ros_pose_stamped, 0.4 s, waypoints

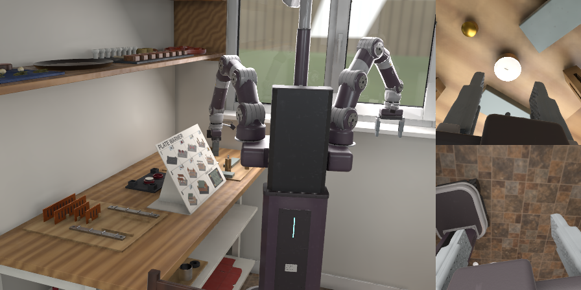R 304 -451 235, 0 0 -100, 0 -100 0, 94. L 395 368 81, 0 0 -100, 99 17 0, 54. Base. Camera -1830 148 717, 96 9 -26, 10 -99 2
right_pose: {position: {x: 0.3036, y: -0.4512, z: 0.2353}, orientation: {x: -1.000, y: 0.000, z: 0.001, w: 0.000}}
right_gripper: {position: 0.0940}
left_pose: {position: {x: 0.3954, y: 0.3681, z: 0.0813}, orientation: {x: -0.644, y: -0.765, z: -0.002, w: 0.000}}
left_gripper: {position: 0.0544}
base: {forward: 0.0000, left: 0.0000, turn_left: 0.000}

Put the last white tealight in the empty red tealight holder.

right_pose: {position: {x: 0.3037, y: -0.4512, z: 0.2352}, orientation: {x: -1.000, y: 0.000, z: 0.001, w: 0.000}}
left_pose: {position: {x: 0.3928, y: 0.3687, z: 0.0308}, orientation: {x: -0.647, y: -0.762, z: -0.002, w: 0.000}}
base: {forward: -0.0001, left: -0.0002, turn_left: 0.000}
